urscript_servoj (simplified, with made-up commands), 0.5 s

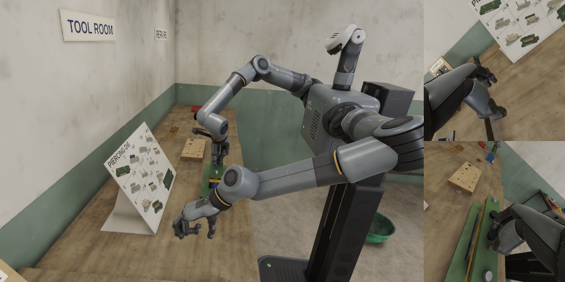R joints 115 14 -125 69 -54 88 -19, 493 3 145, 2 1 -100, -25 -97 -2, 29, tips 17 24 124, 26 69 125, 6 69 125, -13 40 66. L joints 31 104 -64 120 46 -27 62, 519 421 113, 0 0 -100, -100 -4 0, 65, tips 17 -6 123, 27 -87 125, 6 -87 125, -13 -40 66. Torso joints 688. Base. Camera 451 976 633, 7 -92 -38, -99 -10 6
right: servoj([2.0129, 0.2399, -2.1866, 1.2116, -0.9442, 1.5403, -0.3276])
right: rq_move(178)
right: set_thumb([0.017, 0.024, 0.124])
right: set_index([0.026, 0.069, 0.125])
right: set_middle([0.006, 0.069, 0.125])
right: set_ring([-0.013, 0.040, 0.066])
left: servoj([0.5492, 1.8229, -1.1118, 2.0916, 0.8043, -0.4799, 1.0902])
left: rq_move(82)
left: set_thumb([0.017, -0.006, 0.123])
left: set_index([0.027, -0.087, 0.125])
left: set_middle([0.006, -0.087, 0.125])
left: set_ring([-0.013, -0.040, 0.066])
set_torso([0.688])
set_base([0.000, 0.000, 0.0000])

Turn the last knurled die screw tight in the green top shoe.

right: servoj([2.0138, 0.2400, -2.1863, 1.2144, -0.9466, 1.5393, -0.3283])
right: rq_move(187)
right: set_thumb([0.017, 0.027, 0.124])
right: set_index([0.026, 0.067, 0.125])
right: set_middle([0.006, 0.066, 0.125])
left: set_middle([0.006, -0.088, 0.124])
